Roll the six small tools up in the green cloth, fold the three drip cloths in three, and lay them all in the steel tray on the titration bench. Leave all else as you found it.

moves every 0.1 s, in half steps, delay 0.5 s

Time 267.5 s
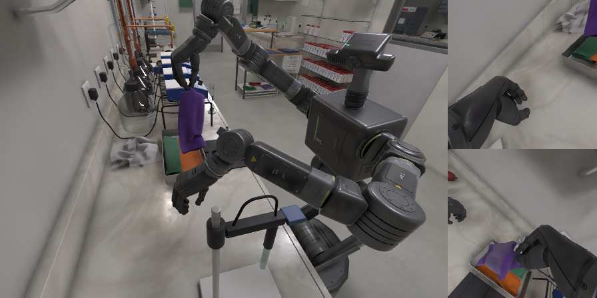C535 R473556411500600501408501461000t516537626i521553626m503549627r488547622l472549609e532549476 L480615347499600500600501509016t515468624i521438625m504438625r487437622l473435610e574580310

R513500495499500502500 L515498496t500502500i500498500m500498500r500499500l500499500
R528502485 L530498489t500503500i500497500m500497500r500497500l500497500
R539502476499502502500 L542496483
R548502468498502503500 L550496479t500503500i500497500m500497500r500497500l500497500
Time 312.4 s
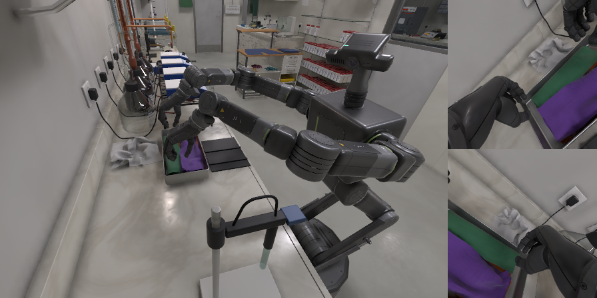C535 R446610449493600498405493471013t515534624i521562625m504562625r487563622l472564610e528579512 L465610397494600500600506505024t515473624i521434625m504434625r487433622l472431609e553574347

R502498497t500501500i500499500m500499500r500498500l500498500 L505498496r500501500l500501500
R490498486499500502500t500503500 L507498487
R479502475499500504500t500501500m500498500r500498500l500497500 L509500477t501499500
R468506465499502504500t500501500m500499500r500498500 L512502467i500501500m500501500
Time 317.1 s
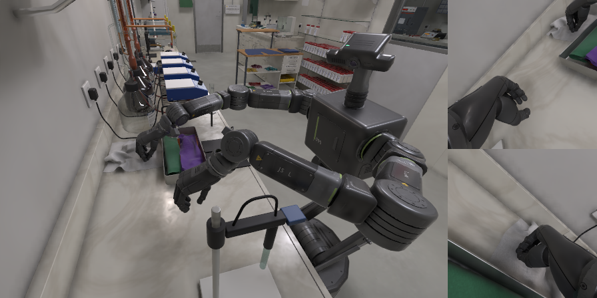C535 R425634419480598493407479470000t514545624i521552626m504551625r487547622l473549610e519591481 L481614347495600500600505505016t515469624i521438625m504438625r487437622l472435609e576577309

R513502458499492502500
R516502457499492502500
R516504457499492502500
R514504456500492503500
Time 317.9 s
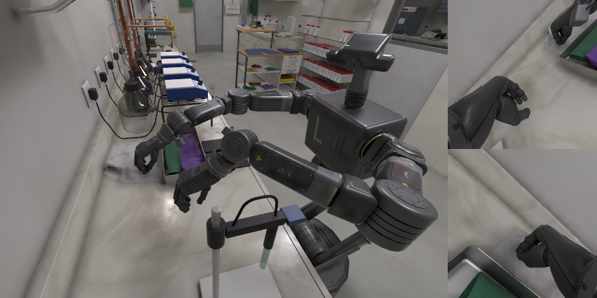C535 R430634401479597490411477460000t514545624i521552626m504551625r487547622l473549610e519592470 L481614347495600500600505505016t515469624i521438625m504438625r487437622l472435609e576577309

R515504459498494503500
R515504462499494502500
R515504462498494503500
R516504460498494503500
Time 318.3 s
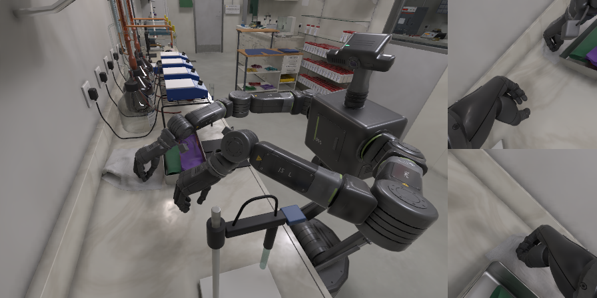C535 R432634391478597488414475455000t514545624i521552626m504551625r487547622l473549610e519593465 L481613347495600500600505505016t515469624i521438625m504438625r487437622l472435609e576577309

R516504460498494503500
R518504461498494503500
R518504464498494503500
R516504467498494503500
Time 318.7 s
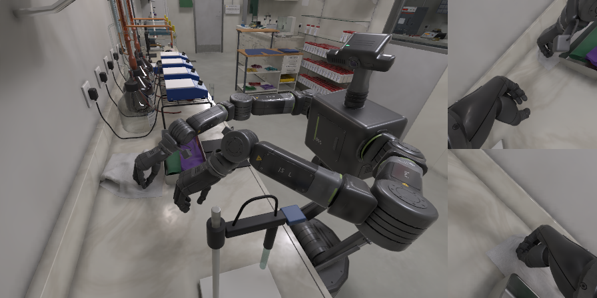C535 R435634382476596486417472451000t514545624i521552626m504551625r487547622l473549610e520593459 L481613347495600500600505505016t515469624i521438625m504438625r487437622l472435609e576577309

R515504472498496503500
R514504478498496503500
R512504484t502508497
R507504493
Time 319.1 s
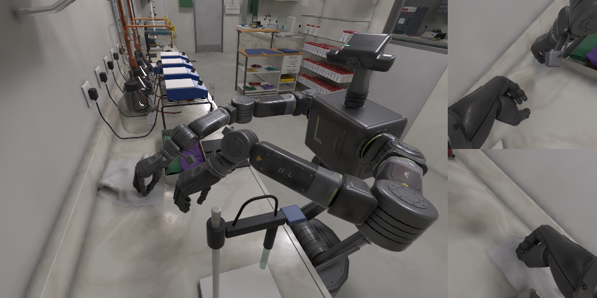C535 R438634373474595483420469448000t514545624i521552626m504551625r487547622l473549610e522594454 L481614347495600500600505505016t515469624i521438625m504438625r487437622l472435609e576577309

hold
hold
hold
R505494503t502507497i499493497m500498499r500501500l500501500 L502498501
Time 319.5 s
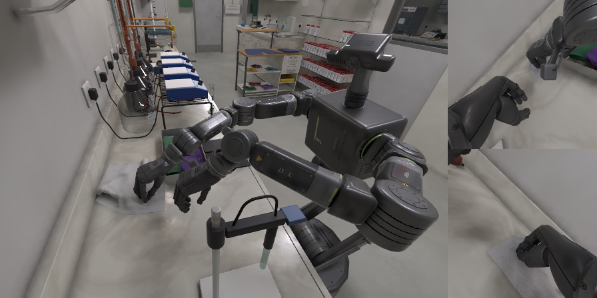C535 R440634367472594481423466446000t514545624i521552626m504551625r487547622l473549610e523595450 L481614347495600500600505505016t515469624i521438625m504438625r487437622l472435609e576577309

R505484506t502502499i499496498m500500499r500504500l499504500 L501498498
R506472512501502498500t501494500i500503499m500505500r500508500l498512501 L501498498
R507462517501504498500t501495501i500502500m500504501l500503499 L501498498
R509456529502506497500t501492501i500506500m500507501r500509500l500508500 L498498499
R509454543505508493500t500496500i500504500m500503500r500505500l501504499 L498498499
R509450560505510489500t500494500i500506500m500505500r500506500l500507500 L497500500
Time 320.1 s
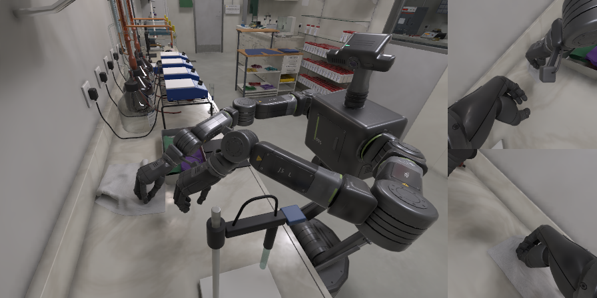C535 R441634366473594481423467446000t514544624i521552626m504551625r487547622l473549610e523594450 L481614347495600500600505505016t515469624i521438625m504438625r487437622l472435609e576577309

R508448575507512487500t500498500i500502500m500502500r500502500l500503500 L494502501
R506454581507512487500t500495500i500504500m500504500r500504500l500504500 L487502505
R506466578507510487500t500497500 L477504511
R506476578505510489500 L462508519
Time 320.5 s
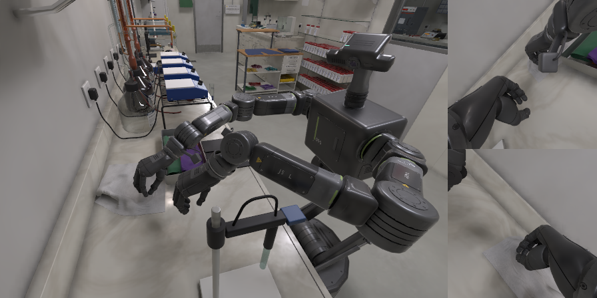C535 R442627369474595483421469448002t515539624i521555625m504556625r487555622l472556609e522590454 L481614346495600500600505506016t515469624i521438625m504438625r487437622l472435609e576578309

R503484578506510492500 L450512526
R501490582503508492500 L442514532500502500500
R502492583503508492500 L438518535
R503490578502508494500 L437518536
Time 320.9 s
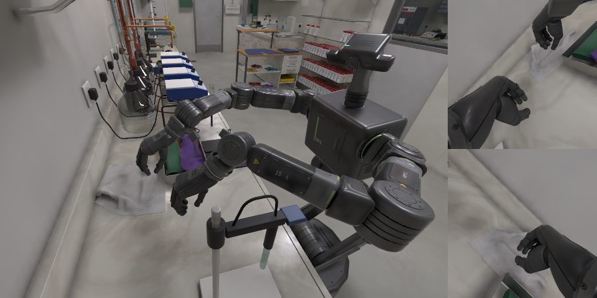C535 R443617384480597489414478454011t515534624i521560625m504560625r487561622l472563609e520582465 L479614346495600500600505505016t515469624i521438625m504438625r487437622l472435609e575578310

R503492568503506495500 L440520536
R502494553502504497500 L449520530
R502496536502504497500 L460524525500502503500
R502496518501502498500 L470528521
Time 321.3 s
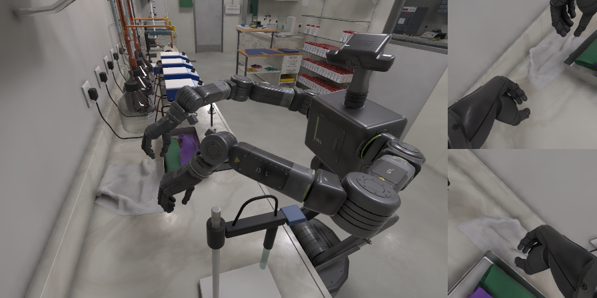C535 R444613401486599494410485459016t515532624i521562625m504562625r487563622l472564609e520579478 L468617350496600500600504505016t515469624i521438625m504438625r487437622l472435609e566580318

R503496507 L478532516499500502500
R503498502 L483530513
R503498502 L489526509
R503498502 L497520505
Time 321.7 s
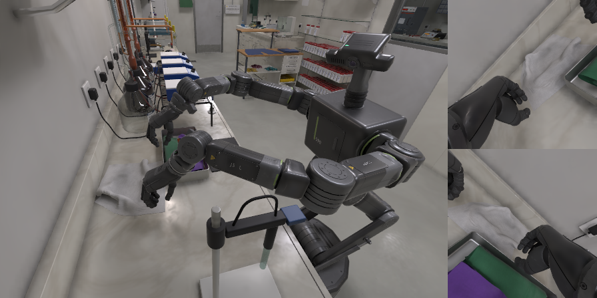C535 R444612417490599496408489463016t515532624i521562625m504562625r487563622l472564609e521578489 L455622358496600500600504504016t515469624i521438625m504438625r487437622l472435609e556583333

L502514501
R504498501 L503510500e498502506
R503498502 L504508498
L503504500
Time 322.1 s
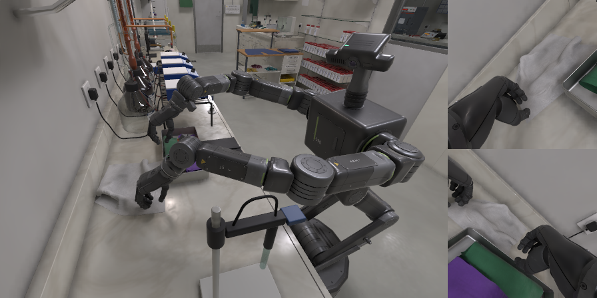C535 R444612419491599497407490464016t515532624i521562625m504562625r487563622l472564609e521578491 L449629362496600500600504504016t515469624i521438625m504438625r487437622l472435609e552588342

L503504500
L503504500
hold
hold
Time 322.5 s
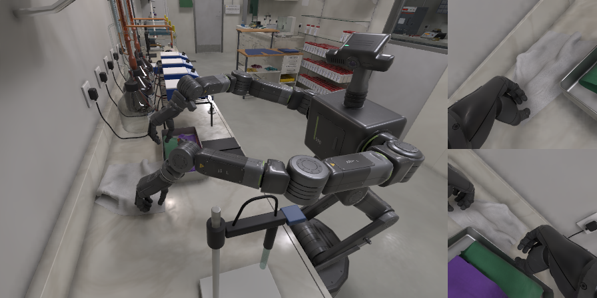C535 R444612420491599497407490464016t515532624i521562625m504562625r487563622l472564609e521578491 L448633363495600500600505504016t515469624i521438625m504438625r487437622l472435609e551589344

R503496495 L505504493
R505498489 L505504489500498500500
R507498480500498500500 L510504480
R509498474 L513504472500498500500
R511498468500496500500 L512502462500496500500
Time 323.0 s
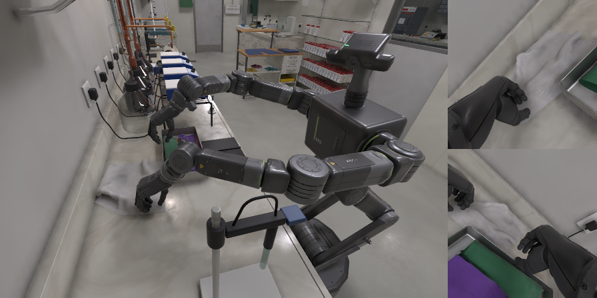C535 R444612420490599497407490464016t515532624i521562625m504562625r487563622l472564609e521578491 L448634363495600500600505504016t515469624i521438625m504438625r487437622l472435609e551589344

R511498464 L514502460501494498500
R512500459500496500500 L515502454500494497500t498502501
R513500458500496500500 L517502453498496499500
R514500456500496500500 L517502453500496500500t498503501
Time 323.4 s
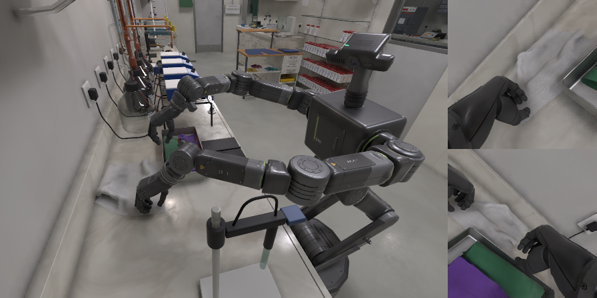C535 R445612418491600496407490464016t515532624i521562625m504562625r487563622l472564609e521578490 L448634361495600500600505504015t516467624i521438625m504438625r487437622l472435609e552589342

R513500458 L515504454501494498500
R512500459499496502500 L516504457
R511502461 L516504457498496499500t499503501e512498479
R511502461500496500500 L515504459498494499500
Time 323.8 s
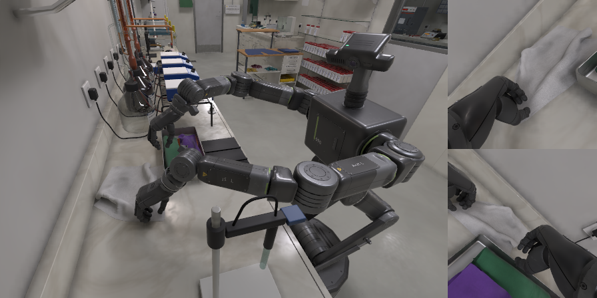C535 R446612412491600496408490462016t515532624i521562625m504562625r487563622l472564609e521578485 L450634354496600500600504508014t516467624i521438625m504438625r487437622l472435609e554589337

R511502461 L515504459501494498500t498504501
R510504458500498500500 L516504460501496498500
R509506457500498500500 L517504458498496499500
R510506455500496500500 L517504458498496499500
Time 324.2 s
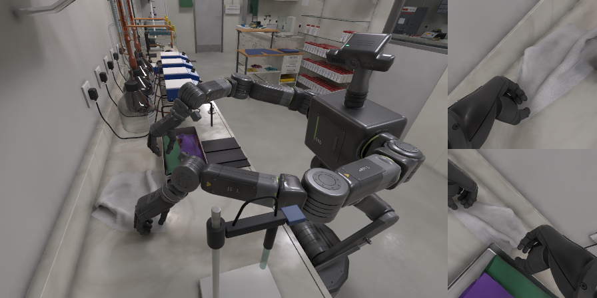C535 R449613401491599496410490459016t515532624i521562625m504562625r487563622l472564609e520578478 L453634343497600500599503511015t515468624i521438625m504438625r487437622l472435609e557590331

R510506455 L519504457501494498500t499503500
R509508457499498502500 L517504458501494498500
R506508460499498502500 L517504463
R507508466500498500500 L516504467498496499500
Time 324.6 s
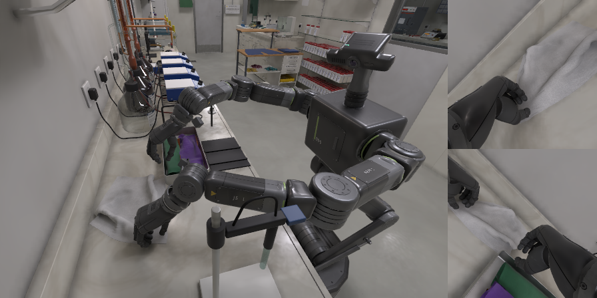C535 R451614392491600496410490457016t515532624i521562625m504562625r487563622l472564609e520578471 L456634335497600500599503515016t515469625i521438625m504438625r487437622l472435609e559589326

R508506469500498500500 L515504472t499501500
R506504475 L512504477
R504502483 L510504483500498500500
R503500492 L507504490
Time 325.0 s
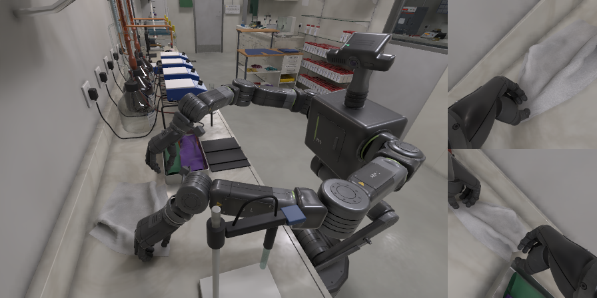C535 R452616382491600495411490455016t515532624i521562625m504562625r487563622l472564609e521579462 L459634326498600501598502518017t515470625i521438625m504438625r487437622l472435609e562589322

hold
hold
hold
Lm500499500
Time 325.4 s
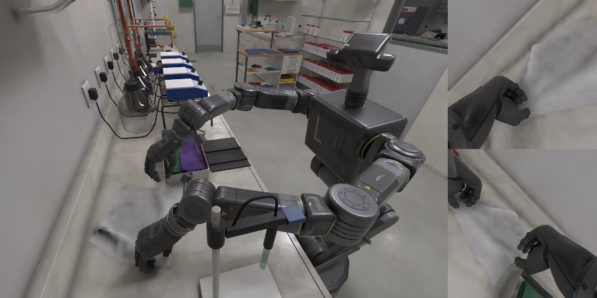C535 R453618375491600495412490454016t515532624i521562625m504562625r487563622l472564609e523581454 L461634320498600500598502520017t515469624i521438625m504438625r487437622l472435609e565590319

hold
R501498506
hold
Lt499501500
hold
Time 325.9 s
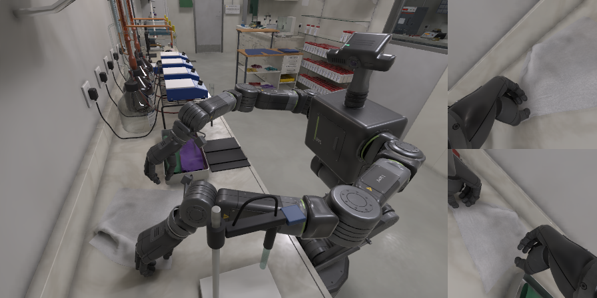C535 R454618374491600495412490454016t515532624i521562625m504562625r487563622l472564609e523581453 L462634319498600500598502521016t515469624i521438625m504438625r487437622l472435609e565590318

hold
R512504497501502498500 Lt500500501r500502500l500501500
R526512491502506497500 L503502500t501496500i500502500m500501500r500505500l500505500
R535518488502508494500 Lt501491498i500504499m500502499
R537522487503510492500 Lt501491497i500505499m500503499r500504500l500505500
R533524489503510495500 Lt500496499i500502500m500502500r500503500
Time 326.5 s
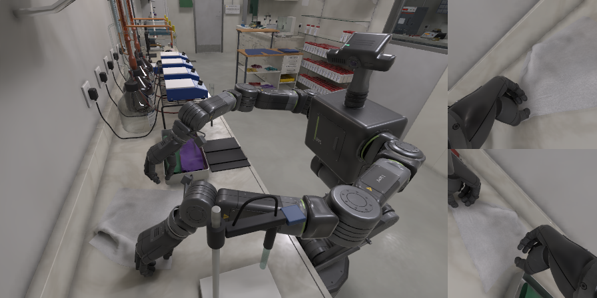C535 R453618374491599495412490454016t515532624i521562625m504562625r487563622l472564609e523581454 L462634319498600500598502521017t515469624i521438625m504437625r487437622l472435609e565590318

R527524493503510495500 Lt500501500
R520524497501508496500 Lt500503501i500499500
R513526499500504497500 Li500499500r500501500l500501500
R509528501501504498500 Lt500502501
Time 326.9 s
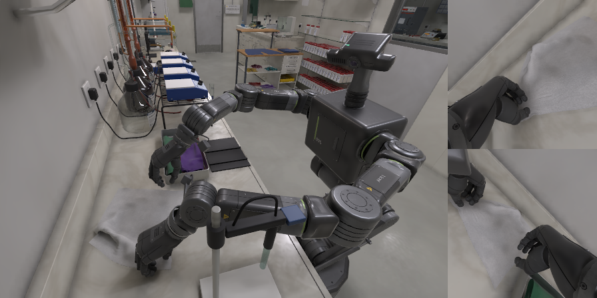C535 R458621372494600497410493457016t515532624i521562625m504562625r487563622l472564609e523581453 L462634319498600500598501521012t515466624i521440625m504438625r487441622l472439610e565590318

R506528502
R506522502501502498500 Lt500502501
R505516503
R503508502
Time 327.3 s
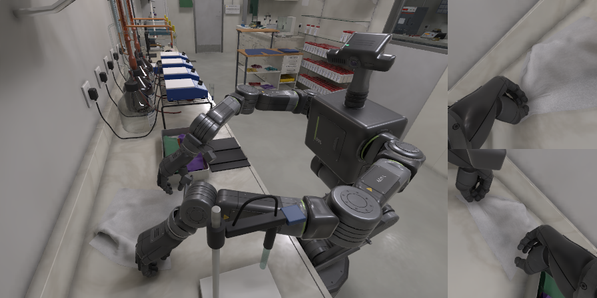C535 R464627370497600499407497463016t515532624i521562625m504562625r487563622l472564609e524582451 L462634319498600500598502521007t516463623i521442625m504440625r487444622l472442609e565590318

hold
hold
R505502503 L509502501e503494495
R509502504 L516502502500498500500
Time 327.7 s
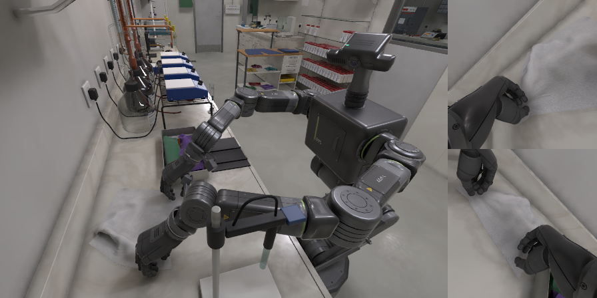C535 R465633370498600500406499465016t515532624i521562625m504562625r487563622l472564609e524585451 L462634319498600500598502521008t516464623i521441625m504440625r487445622l472443609e565590318

R514502505500498500500 L522502504r500501500l500501500
R517500504500496500500t500497501 L528502505498498499500
R518500506500496500500 L531502505500496497500
R520502507498496499500 L534502504501496498500
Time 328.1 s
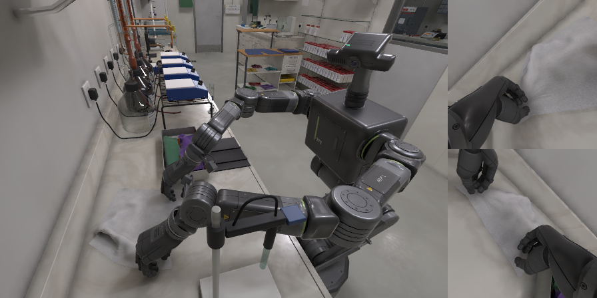C535 R465634370499600500406499466015t515532624i521562625m504562625r487563622l472564609e524585450 L462634319498600500598502521008t515464624i521441625m504440625r487445622l472443609e565590318

R521502508498494499500t501497501 L537502507
R524502507500494500500t501496501 L540502506500498500500
R524502507500496500500 L540502506500496500500
R524502507500496500500t500496501 L540502506
